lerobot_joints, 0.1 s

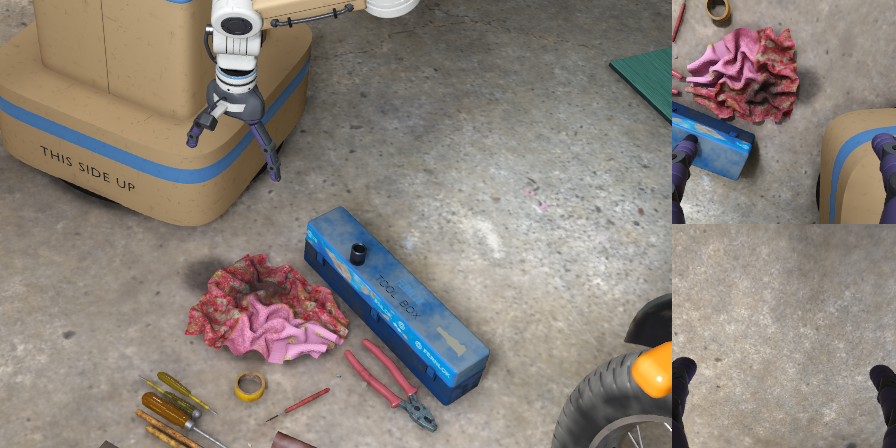R joints 114 22 -107 61 -75 9 39, 561 -279 381, 0 0 -100, 0 100 0, 126, tips 0 -74 146, 0 74 147. L joints 95 62 -98 129 -75 -22 -116, 321 344 324, 0 0 -100, 0 -100 0, 126, tips 0 75 146, 0 -74 147. Torso joints 32. Camera 1317 871 1343, -66 -23 -71, -42 90 10
{"right_j1.pos": 113.8, "right_j2.pos": 22.3, "right_j3.pos": -107.0, "right_j4.pos": 60.8, "right_j5.pos": -75.5, "right_j6.pos": 8.6, "right_j7.pos": 39.5, "right_grip.pos": 100, "right_thumb_x.pos": 0.0, "right_thumb_y.pos": -74.4, "right_thumb_z.pos": 146.1, "right_index_x.pos": 0.0, "right_index_y.pos": 73.6, "right_index_z.pos": 146.7, "left_j1.pos": 94.8, "left_j2.pos": 62.3, "left_j3.pos": -98.4, "left_j4.pos": 128.5, "left_j5.pos": -75.4, "left_j6.pos": -21.8, "left_j7.pos": -116.0, "left_grip.pos": 100, "left_thumb_x.pos": 0.0, "left_thumb_y.pos": 74.6, "left_thumb_z.pos": 146.0, "left_index_x.pos": 0.0, "left_index_y.pos": -74.1, "left_index_z.pos": 146.5, "t1.pos": 32.1}

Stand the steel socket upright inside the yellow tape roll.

{"right_j1.pos": 111.1, "right_j2.pos": 24.2, "right_j3.pos": -94.9, "right_j4.pos": 60.3, "right_j5.pos": -82.7, "right_j6.pos": 0.4, "right_j7.pos": 36.2, "right_grip.pos": 100, "right_thumb_x.pos": 0.0, "right_thumb_y.pos": -74.4, "right_thumb_z.pos": 146.1, "right_index_x.pos": 0.0, "right_index_y.pos": 73.6, "right_index_z.pos": 146.8, "left_j1.pos": 85.3, "left_j2.pos": 62.9, "left_j3.pos": -83.3, "left_j4.pos": 129.9, "left_j5.pos": -83.2, "left_j6.pos": -22.7, "left_j7.pos": -115.1, "left_grip.pos": 100, "left_thumb_x.pos": 0.0, "left_thumb_y.pos": 74.6, "left_thumb_z.pos": 146.0, "left_index_x.pos": 0.0, "left_index_y.pos": -74.1, "left_index_z.pos": 146.5, "t1.pos": 10.6}
